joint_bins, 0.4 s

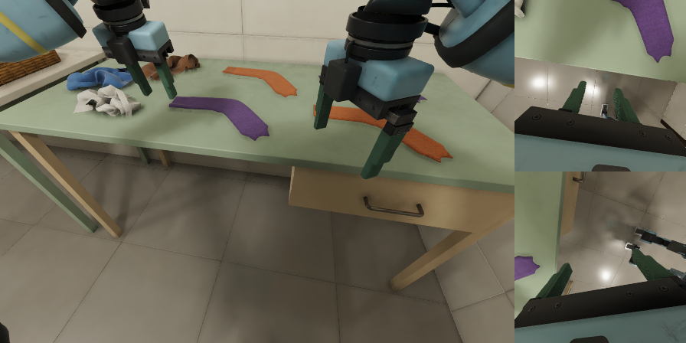R joints 137 19 -72 91 101 -111 136, 508 -67 967, 1 -1 -100, -87 -49 0, 110. L joints 138 41 -78 77 89 -103 31, 634 295 962, 17 -1 -98, -8 -100 0, 50. Torso joints 254. Base. Head 10 45. Camera 240 14 1156, 70 12 -71, 17 -99 0

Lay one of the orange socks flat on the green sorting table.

128 128 128 128 128 128 128 255 128 128 128 128 128 128 128 116 128 138 125 116 128 128
